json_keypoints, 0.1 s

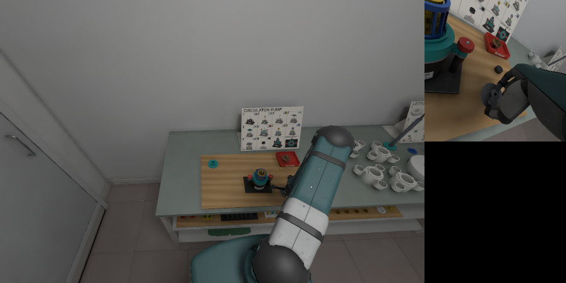R 413 -335 814, 0 0 -100, 70 -71 0, 7, tips 18 31 106, 18 62 108, 6 44 66. Camera 19 158 1739, 67 -12 -73, -18 -98 0
{"arm": {"points": [412.4, -335.1, 934.1, 403.3, -325.4, 814.1, 422.4, -344.9, 814.2], "thumb": [17.7, 30.8, 106.2], "index": [17.8, 62.4, 107.7], "middle": [6.2, 43.8, 66.2]}}

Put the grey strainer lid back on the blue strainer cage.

{"arm": {"points": [414.9, -332.6, 980.1, 407.1, -324.2, 860.1, 423.5, -340.8, 860.1], "thumb": [18.2, 32.9, 104.9], "index": [17.8, 59.3, 106.5], "middle": [6.1, 43.9, 66.1]}}
